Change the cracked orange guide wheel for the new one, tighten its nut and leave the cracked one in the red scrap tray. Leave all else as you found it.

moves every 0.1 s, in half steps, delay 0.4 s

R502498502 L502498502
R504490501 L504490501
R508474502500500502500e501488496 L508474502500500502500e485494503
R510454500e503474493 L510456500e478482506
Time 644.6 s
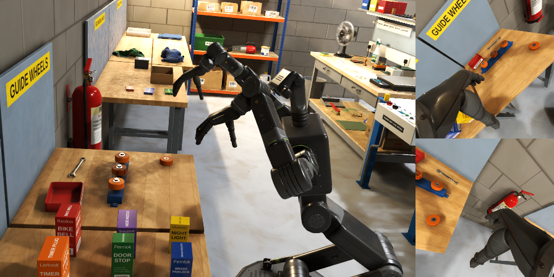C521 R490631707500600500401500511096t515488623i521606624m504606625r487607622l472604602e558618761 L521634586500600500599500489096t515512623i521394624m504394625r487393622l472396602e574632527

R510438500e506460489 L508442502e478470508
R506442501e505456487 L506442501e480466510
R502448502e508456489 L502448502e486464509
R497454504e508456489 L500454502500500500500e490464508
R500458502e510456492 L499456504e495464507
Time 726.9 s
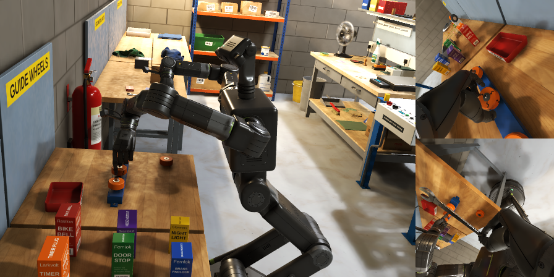C521 R463640717511500401500600500000t516539623i517549625m506545563r490543556l478542551e535620779 L435680616500600500506500600045t515494624i515412626m506456574r490460566l478461560e473602580

Lt500494500i500503500
L503500497
Li500503500
Lt500496500i500504500
Lt500497500i500504500
Lt500497500i500504500
Lt500501500i500504500
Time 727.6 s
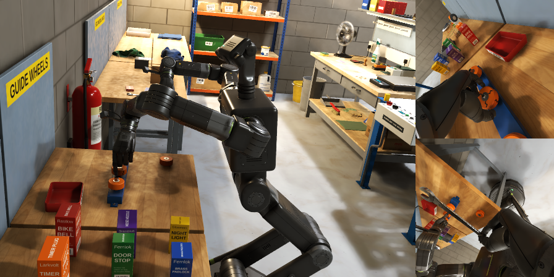C521 R463640717511500401500600500000t516539623i517549625m506545563r490543556l478542551e535620779 L435681616499600500506500600040t515490624i515415626m506456574r490460566l478461560e473603580

Li500505500
Lt500495500l501500499
Lt500487499i501509499m501500497r500500497l501500497
Lt501482498i502514498
Lm500500497r500500497
L501492498t501483497i501517497m500500497r500500497l501500497
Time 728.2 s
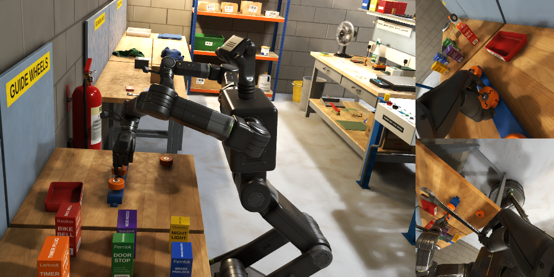C521 R463640717511500401500600500000t516539623i517549625m506545563r490543556l478542551e535620779 L435681616499600500506500600036t515489624i515420626m506456574r490460566l478461560e473603579

L501484498m500500497
L501470498m500500497r500500497
L503462499t501483498m500500497r500500497l500500498e508478501
L500456496e511472500
L495454491m500500497r500499497l500499498
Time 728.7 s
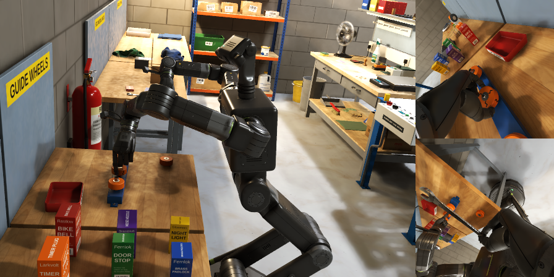C521 R463640717511500401500600500000t516539623i517549625m506545563r490543556l478542551e535620779 L435681616500600500506500600032t515486624i515421626m506456570r490460562l479461556e473603580

L481456474
L464464453i502515498m500500497r499499498l500499499
L443478431
L428488416
L421496406m500499499r500498499l500499499
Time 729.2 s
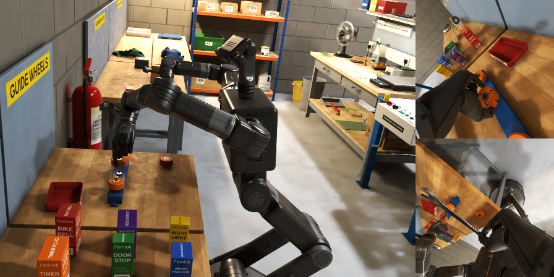C521 R463640717511500401500600500000t516539623i517549625m506545563r490543556l478542551e535620779 L434672616499600500506500600033t515486624i515422625m506456566r491459558l479460553e475597579

L418498403e496518479
L420498404e494518489
L419498406e491528492
L426504415499502502500e486546492
L438516427e485552495
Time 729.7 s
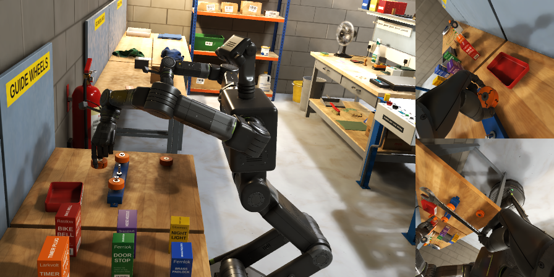C521 R462640717511500401500600500000t516539623i517549625m506545563r490543556l478542551e535620779 L418668597500600500506500600033t515486624i515421625m506456563r490458556l478459551e475599571

L459530449
L478542471
L491540490
L499530497
L502514501
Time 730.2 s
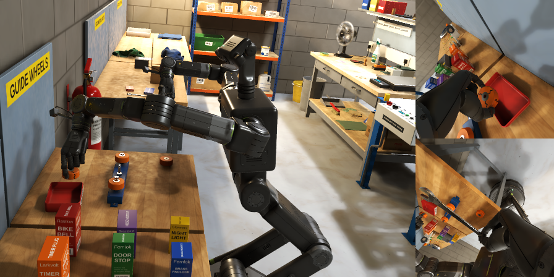C521 R462640717511500401500600500000t516539623i517549625m506545563r490543556l478542551e535620779 L400670576500600500506500600033t515486624i515421625m506455563r490457556l478459551e473607568

hold
hold
hold
L499508497
L496520498499500497500
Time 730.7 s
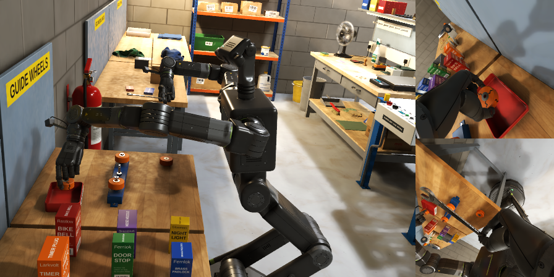C521 R463640717511500401500600500000t516539623i517549625m506545563r490543556l478542551e536620779 L398678574500600500507500600033t515486624i515421625m506455563r490457556l478459551e472613568

L496534498
L498542499
L501542498
Rt503530485i506471484 L501534498e498530499
L503522499e500528496
L503514497
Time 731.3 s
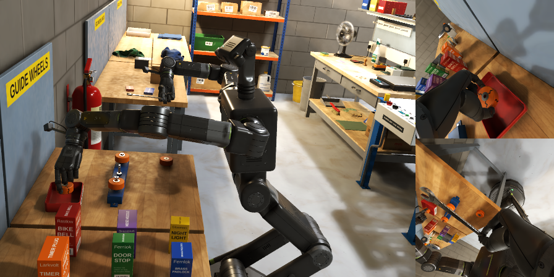C521 R462640717511500401500600500000t516539623i517549625m506545563r490543556l478542551e535620779 L397683575501600500507500600033t515486624i515421625m506455563r490457556l478459551e471616570

hold
hold
hold
Lt501487498i501512498
Lt500496500i500504500
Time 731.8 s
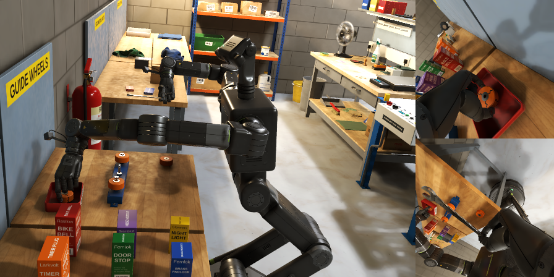C521 R463640717511500401500600500000t516539623i517550625m506545563r490543556l478542551e536620779 L397690574501600500507500600033t515486624i515421625m506455563r490457556l478459551e470623570

Lt500501500i500499500
L503494499t500502500i500499500
L503488499t500502500i500499500
L503478499t500502500i500498500
L501460498t500505500i500495500m500500502r500501501l500501501
L503442499t500510500i500490500m500501506r500503503l501502503
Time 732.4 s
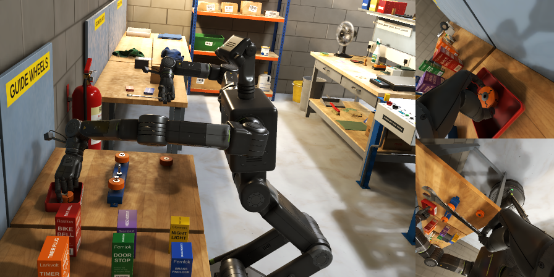C521 R463640717511500401500600500000t516539623i517550625m506545563r490543556l478542551e535620779 L397690574501600500507500600035t515487624i515419626m506455563r490457556l478459551e470623570

L505424502t500508500m500502507r500502506l500502505
L513420510500502500500m500501507
L530430531500506500500m500500506r500500503
L549448552500508500500r500500502l501500502e514448489
L569470576500510500500r500500502
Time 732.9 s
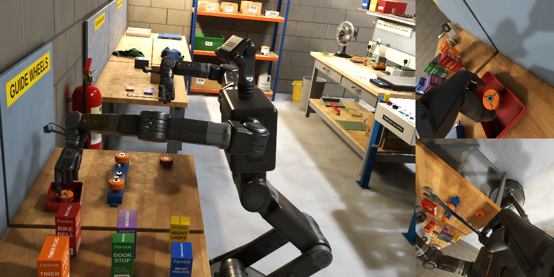C521 R462640717511500401500600500000t516539623i517550625m506545563r490543556l478542551e535620779 L397682575501600500507500600046t515495625i515412626m506456566r490459558l479460553e470620569

L581486590500512500500m500500501r500500502l501500502
L588496598501512498500r500500502l500500502
L589498600503512499500r500500502
Re500500500 L589498600503514499500r500500502e500482526
L589498600501514498500l500500501e495484535
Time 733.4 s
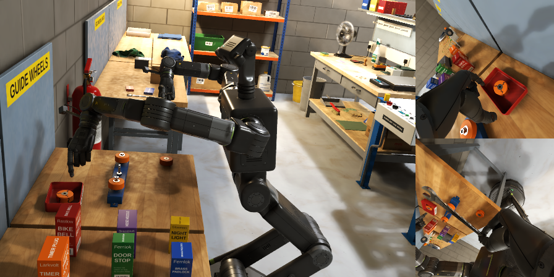C521 R463640717511500401500600500000t516539623i517550625m506545563r490543556l478542551e535620779 L407669587500600499513501599050t515498624i515409626m506456574r490460563l479461557e473608566

L590498603501514498500e499476552
Re500498500 L589498600500512500500e503468563
L588498598500512500500e503472569
L587496599501512498500e497492571
L590500598501514498500e486528566
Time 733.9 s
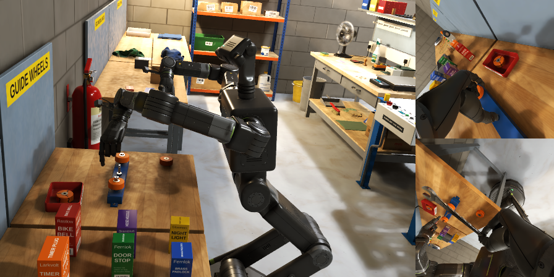C521 R463640717511500401500600500000t516539623i517550625m506545563r490543556l478542551e535620779 L429669612500600500524500597050t515498624i515409626m506456574r490460566l478461559e474603570

L590498598501514498500e485544570
L588498598503514499500e492534577
L587500599503514499500e508508591
L586496599500514500500e519492600
L582502591500514500500e524494596
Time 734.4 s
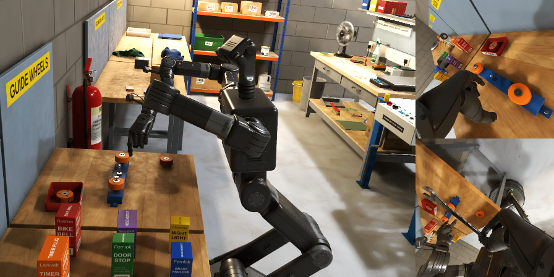C521 R463640717511500401500600500000t516539623i517550625m506545563r490543556l478542551e535620779 L450668637500600499535501594050t515498624i515409626m506456574r490460566l478461560e473600585

L570516574501518498500
Re500504500 L550532555503522499500e510528557
L528548530503526499500e500540535
L512558512502528501500
L504550500500524500500
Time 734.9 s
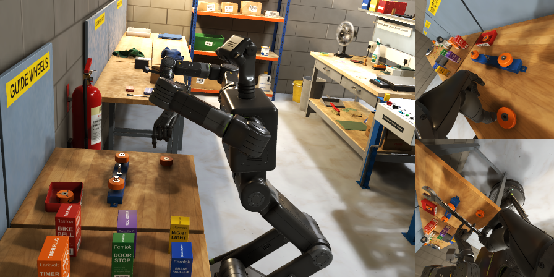C521 R463640717511500401500600500000t516539623i517550625m506545563r490543556l478542551e535620779 L470669661500600499546501589050t515498624i515409626m506456574r490460566l478461560e475603606

L503536499500516500500e494530504
L501516498500508500500
hold
hold
hold
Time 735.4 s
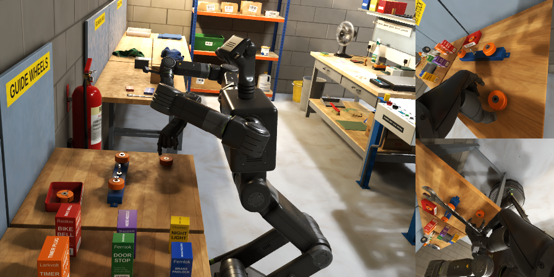C521 R463640717511500401500600500000t516539623i517550625m506545563r490543556l478542551e535620779 L475680667500600500563500578050t515498624i515409626m506456574r490460566l478461560e475610614

hold
hold
hold
L499498497
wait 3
L500508500t500498500i500502500e498516504
L497520503t500495500i500504500e497530507
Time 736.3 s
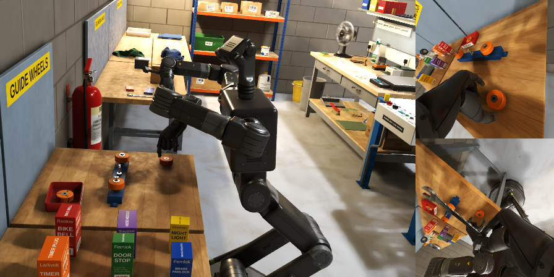C521 R463640717511500401500600500000t516539623i517550625m506545563r490543556l478542551e535621779 L475682667500600500564500577050t515498624i515409626m506456574r490460566l478461560e474613613

L497532503e495546507
L497536503502500501500t500495500i500504500e494554504
L500534500t500496500i500504500e495552502
L501528498t500496500i500504500e497542501
L501516498t500496500i500504500e499530502
Lt500496500i500504500e500522500
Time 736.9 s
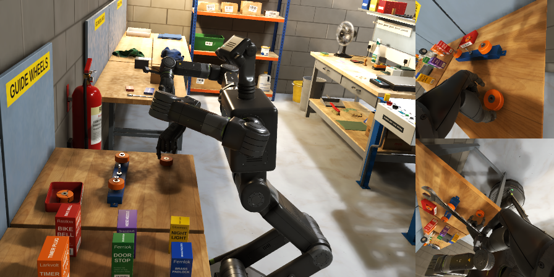C521 R463640717511500401500600500000t516539623i517550625m506545563r490543556l478542551e535621779 L474685667501600500564500577045t515494624i515412626m506456574r490460566l478461560e473618614

Lt500496500i500505500
Li500505500e499520502
Lt500501500i500505500
Lt500497500i500504500
Lt501490499i501509499m500500498r500500498l501500498
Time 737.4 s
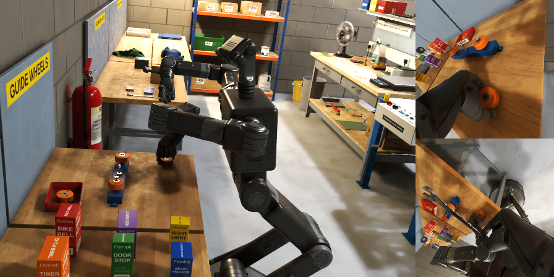C521 R463640717511500401500600500000t516539623i517550625m506545563r490543556l478542551e535620779 L474691668500600500564500577037t515489624i515418626m506456574r490460566l478461560e472627613

Lt501483498i502513498m500500497r500500497
Lt501483498i502514498m500500497l501499497
L501494498t501482497i502516497m500500497r500500497l501500497
L501484498m500500497r500500497
L502466496i501517497m500500497l500500498e503470503
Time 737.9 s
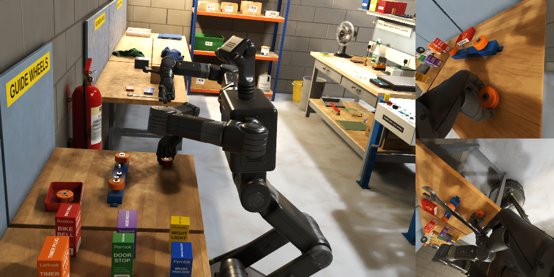C521 R463640717511500401500600500000t516539623i517550625m506545563r490543556l478542551e535621779 L474691668500600500564500577033t515487624i515422626m506456573r490460565l479461559e472630613

L500448496500498500500t501483498m500500497r500500497l500500498e504450502
L494432489500494500500e504432495
L487424479500488500500m500500497r500499497l500499498e504430486
L474426465500482500500e501434472
L462434448500476500500m500500497r499499498l500499498e499442458
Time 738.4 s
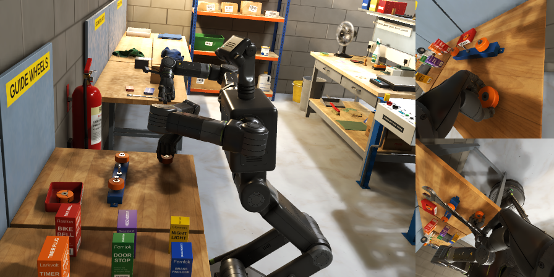C521 R463640717511500401500600500000t516539623i517550625m506545563r490543556l478542551e535621779 L474687667500600500564500577032t515486624i516422625m506456568r490460561l479461555e472628613

L447452431500474500500e495454441
L440468419500478500500
Rt502529485i506470483 L431484409500482500500m500499499r500499499l500499499
L429494403500486500500
L427498402500486500500e500486421
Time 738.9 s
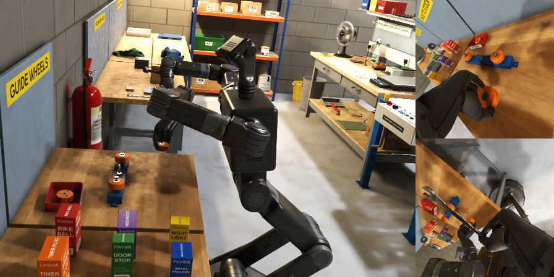C521 R463640717511500401500600500000t516539623i517550625m506545563r490543556l478542551e535620779 L468671660500600500553500585032t515486624i515422625m506456564r490459557l479459552e472612607

Re500500500 L426498404498486499500e512458433
L429498408499486502500e522438449
L435500415499482502500e521448461
L445504426500478500500e511478470
L457508439500474500500
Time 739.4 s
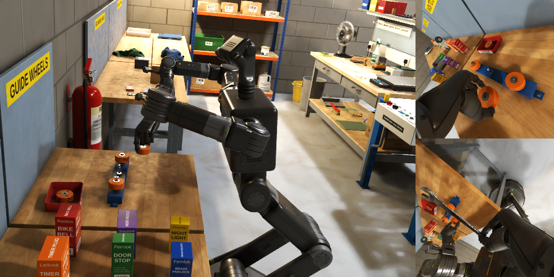C521 R463640717511500401500600500000t516539623i517550625m506545563r490543556l478542551e535620779 L451669637501600501540499591033t515486624i515422625m506455563r490458556l478458551e471608586

L470512454500476500500
L481510470499482502500
L489504484499490502500
hold
L502498496500498500500
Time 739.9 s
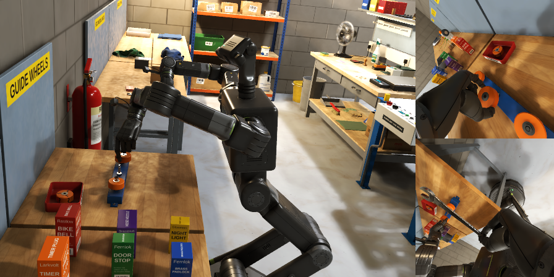C521 R463640717511500401500600500000t516539623i517550625m506545563r490543556l478542551e535620779 L437670619501600500524499597033t515486624i515422625m506455563r490458556l478458551e474599576

hold
L503498499
hold
hold
L504496500
hold
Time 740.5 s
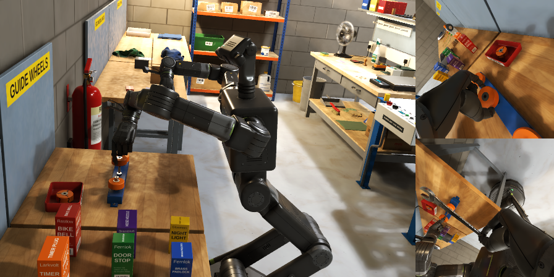C521 R463640717511500401500600500000t516539623i517550625m506545563r490543556l478542551e535620779 L435672616500600500517500599033t515486624i515422625m506455563r490458556l478458551e474601575

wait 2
L501500498498500499500
L501504498
L501508498499500497500
L501510498499500497500
L501512498
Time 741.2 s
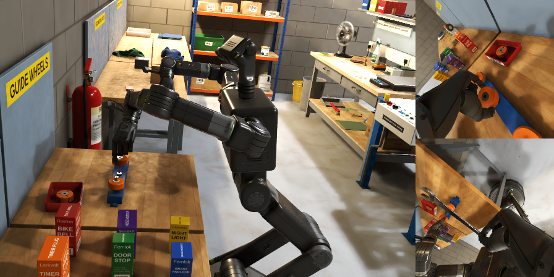C521 R463640717511500401500600500000t516539623i517550625m506545563r490543556l478542551e535620779 L435671616500600500517500599033t515486624i515422625m506455563r490458556l478458551e474601575

L503516499
L503520499
L503524499
L503524499
L501522498
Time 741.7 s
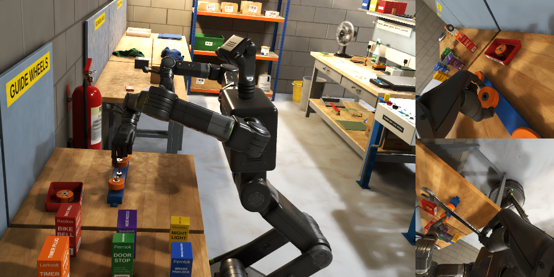C521 R463640717511500401500600500000t516539623i517550625m506545563r490543556l478542551e535620779 L435674616502600499517501599033t515486624i515422625m506455563r490458556l478458551e473603576

L501514498
L501510498
L503504499
hold
hold
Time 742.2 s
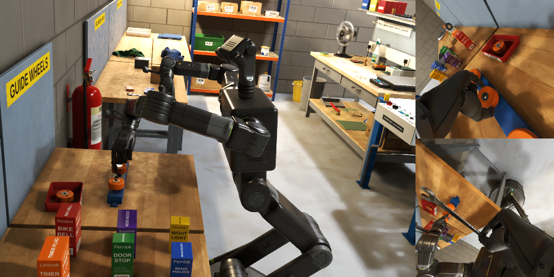C521 R463640717511500401500600500000t516539623i517550625m506545563r490543556l478542551e535620779 L435680616502600499517501599033t515486624i515422625m506455563r490458556l478458551e472606576

Lt501491499i501509499
Lt499500500i500501500
L501496498t500501500i500499500
Lt500502500i500499500
L503488497t500502500i500498500
L503478497501500503500t500503500i500498500
L505466489t500504500i500495500m500501504r500501504l500501501
Re500502500 L503460477503498503500i500496500m500501507l501502505e513470480
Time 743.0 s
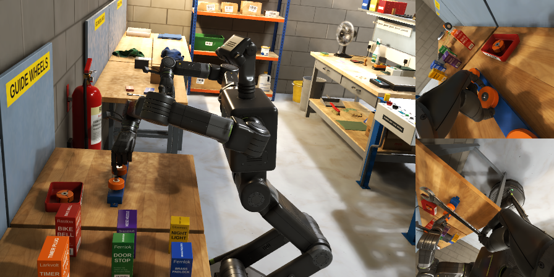C521 R463640717511500401500600500000t516539623i517550625m506545563r490543556l478542551e535620779 L435681616502600499517501599035t515488624i515420625m506455563r490458556l478458551e472607576

L506460452501496503500m500502508r500503504l500501504
L508468432501494503500m500500506r500501505l500501503
L510478413500494500500m500500504r500500504l500500502e529468434
L511484406500494500500t500499500m500499503e535462435
L512490413500494500500t500499500r500500502l500500502e532472442
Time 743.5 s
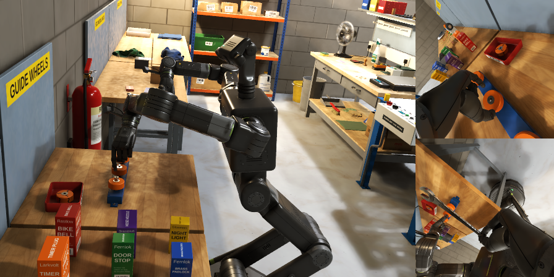C521 R463640717511500401500600500000t516539623i517550625m506545563r490543556l478542551e535620779 L435675614500600500517500599041t515492624i515415625m506457568r490459560l479460554e473604574

L511498430500494500500r500500502e523490453
L507504455500494500500l500500502
L502508477
L500504491
L502502496l501500501
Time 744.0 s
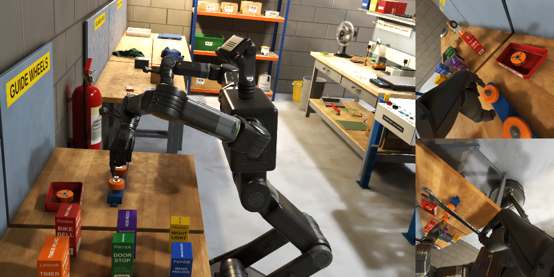C521 R463640717511500401500600500000t516539623i517550625m506545563r490543556l478542551e535620779 L437671594499600500511500599041t515492624i515415625m506456574r490460565l478460557e480596559

hold
hold
hold
Ll500501500
L502498496
hold
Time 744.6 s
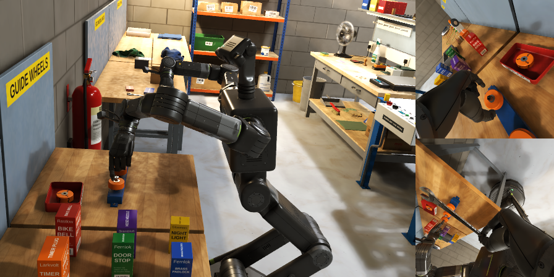C521 R463640717511500401500600500000t516539623i517550625m506545563r490543556l478542551e535621779 L438672589500600500509500600041t515492624i515415625m506456574r490460566l479460559e482597554

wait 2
L501500498t500498500i500503500
L501502498500498500500t500496500i500505500
L501504498t500496500
L503504499t500496500i500505500
L503504499500498500500t500496500i500505500
L503504499i500505500
L503504499t500496500i500505500
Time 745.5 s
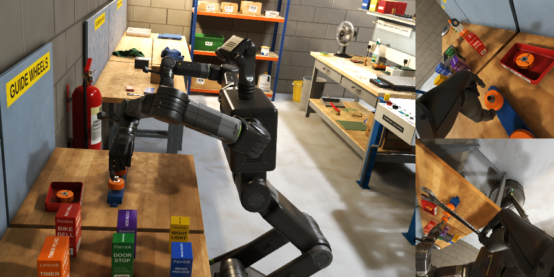C521 R463640717511500401500600500000t516539623i517550625m506545563r490543556l478542551e535621779 L438673589500600500509500600039t515490624i515417625m506456574r490460566l479461559e482597554

L501504498t500496500i500505500
L501504498501500498500t500496500i500505500
L501504498t500496500i500505500
L503504499t500496500i500505500
L503502499t500496500i500505500
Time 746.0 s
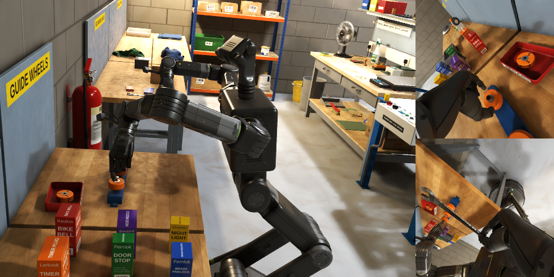C521 R463640717511500401500600500000t516539623i517550625m506545563r490543556l478542551e535621779 L438674589500600500508500600030t515485624i515424625m506456574r490460566l479461559e481598555

L503502499t500496500i500505500
L501502498t500495500i500505500
L501502498t500495500i500505500
L501502498t500495500i500506500
Lt500495500i500506500
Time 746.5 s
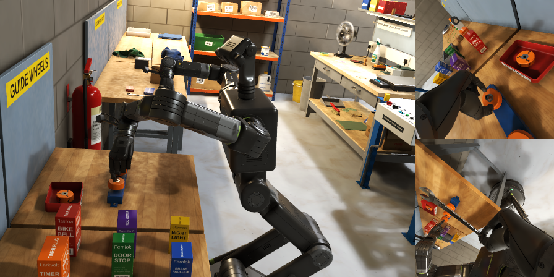C521 R463640717511500401500600500000t516539623i517550625m506545563r490543556l478542551e535621779 L438675589501600500508500600020t515479624i515432626m506456574r490460566l479461559e481598555

Lt500495500i501506500
Lt500495500
Lt500495500i500501500
Lt500495500i500500499
Lt500495500
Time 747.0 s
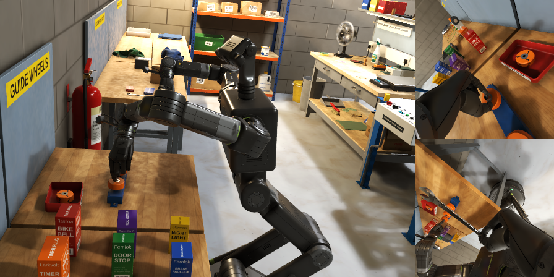C521 R463640717511500401500600500000t516539623i517550625m506545563r490543556l478542551e535621779 L438676589501600500508500600010t515472625i515439626m506456574r490460566l479461559e481599555

Lt500497500
Lt500497499i501508499
Lt501493497i502512497m500500497r500500497l500499498
L503496499t501490496i503515495l501500497
L503494499500498500500t501489496i502514495m500500497r500500497l501499497
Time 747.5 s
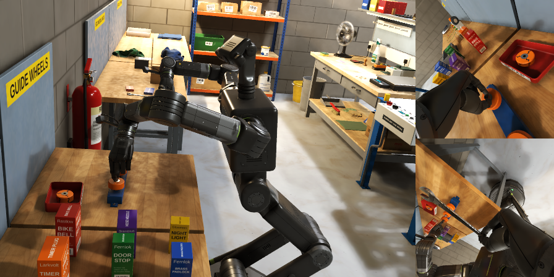C521 R463640717511500401500600500000t516539623i517550625m506545563r490543556l478542551e535621779 L438676589501600500508500600003t515466625i516440626m506456574r490460566l479461559e481599555

L500490509500496500500i502512496m500500497r500500497l501499498
L498484523500492500500i501511496m500500497r500500497l501500498
L497482547500486500500m500500497l500500498
L495486570500480500500m500500497r500500497l500500498
L493494586500478500500e470510589
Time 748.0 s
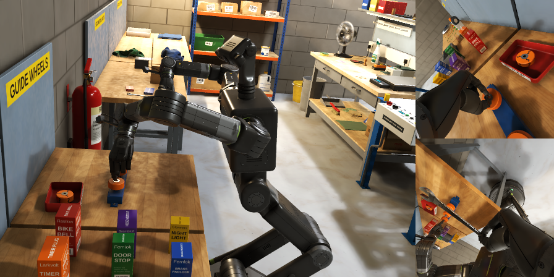C521 R463640717511500401500600500000t516539623i517550625m506545563r490543556l478542551e535621779 L438676589501600500507500600001t515466624i517443625m506456571r490460563l479461557e481599555

L492500593500476500500m500500497r500499497l500499498e472516595
L495504581499478502500e478518584
L498508560500482500500m500500497l500499498e486518562
L499508532500488500500r499499499
L501506513502492501500
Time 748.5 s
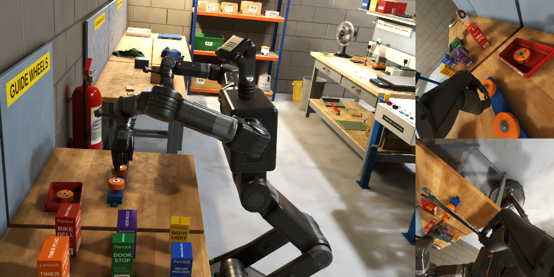C521 R463640717511500401500600500000t516539623i517550625m506545563r490543556l478542551e535621779 L436673602501600500495500600001t515465624i516442626m507456567r490460559l479460554e476600567

L501506503
Lm500499499r500499499l500499499
hold
hold
L503498499
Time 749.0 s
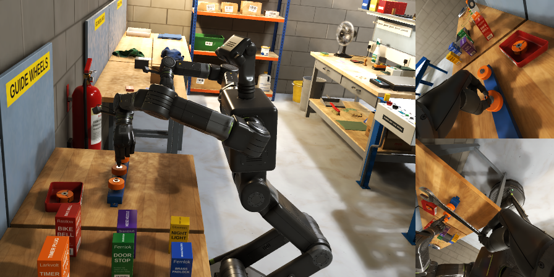C521 R463640717511500401500600500000t516539623i517550625m506545563r490543556l478542551e535620779 L435675616501600499481501598001t515465624i516442626m507456564r490459557l478459551e472603581

L502500501498500499500
L502502501497500497500
L502504501
L503504499498500499500
L503504499
hold
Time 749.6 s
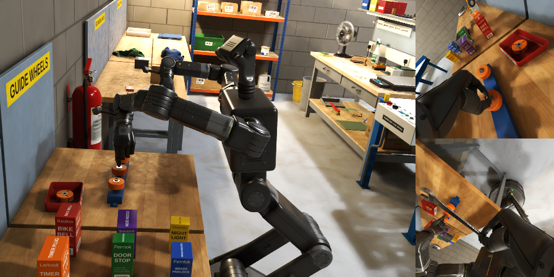C521 R463640717511500401500600500000t516539623i517550625m506545563r490543556l478542551e535621779 L435675616501600500480501598002t515465624i516442626m507455563r490458556l478458551e472604581

hold
hold
L503498499500516500500
L503498499500534500500
L503498499500560500500
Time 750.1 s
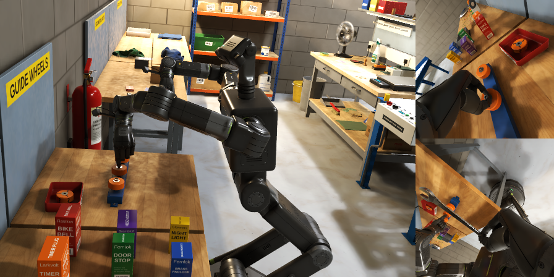C521 R463640717511500401500600500000t516539623i517550625m506545563r490543556l478542551e535621779 L435677616502600498480502598002t515465624i516442626m507455563r490458556l478458551e472605582

L503498499500580500500
L503498499500598500500e517466455
L503498499500608500500
L503498499500612500500e527468429
L503498499500614500500
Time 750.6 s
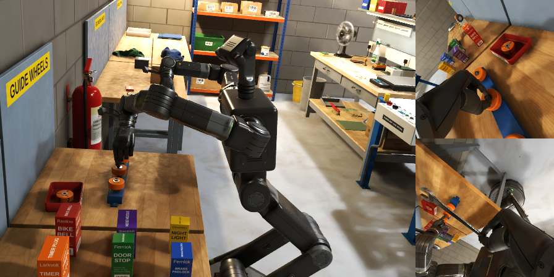C521 R463640717511500401500600500000t516539623i517550625m506545563r490543556l478542551e535621779 L435677616501600497508503600002t516465624i516442626m507455563r490458556l478458551e473603580

L503498499500614500500e534488408
L503498499500614500500
L503498499502614501500e543506403
L502498496502612501500
L502498496502602501500
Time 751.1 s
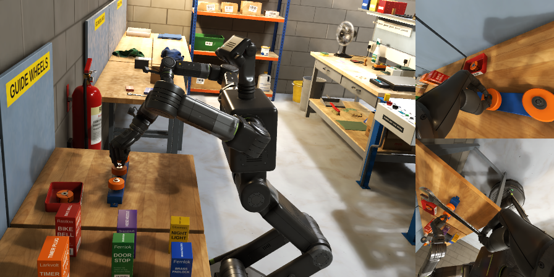C521 R463640717511500401500600500000t516539623i517550625m506545563r490543556l478542551e535621779 L435677617499600497584502554002t516465624i516442626m507455563r490458556l478458551e478596565

L502500496500592500500e533502449
L501500498500582500500
L501498498500572500500
L499498497503564499500
L499498497502562501500e499560467
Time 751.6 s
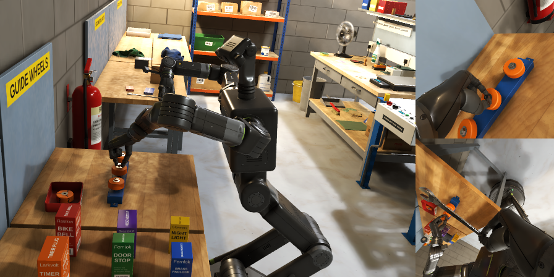C521 R463640717511500401500600500000t516539623i517550625m506545563r490543556l478542551e535621779 L435677617497600499594502465002t516465624i516442626m507455563r490458556l478458551e488598543

L499498497502566501500e491604461
L501498498500570500500e485622469
L502498496500576500500e481618489
L502498496500584500500
L502500496500598500500
